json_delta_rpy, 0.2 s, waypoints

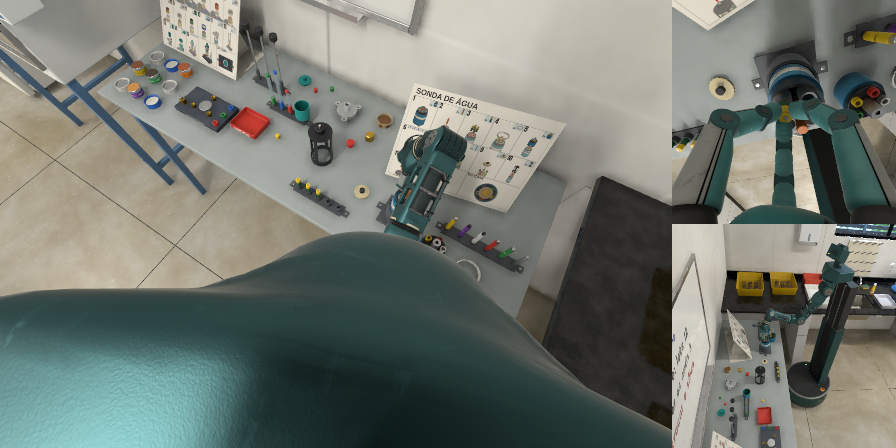R 550 -76 991, -3 -4 -100, -88 -46 4, 8, tips 0 -11 152, 12 7 152, -10 6 152. Base. Head 15 67. Camera 87 15 1688, 38 10 -92, 25 -97 0

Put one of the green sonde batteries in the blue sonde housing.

{"arm": {"position": {"x": -0.2, "y": -0.1, "z": -3.4}, "rotation": {"roll": 0.0, "pitch": -0.1, "yaw": 0.0}, "grip": 0.00, "thumb": {"thumb_x": 0.0, "thumb_y": 13.8, "thumb_z": -7.2}, "index": {"index_x": -19.5, "index_y": -11.7, "index_z": -12.4}, "middle": {"middle_x": 19.3, "middle_y": -11.6, "middle_z": -13.3}}}
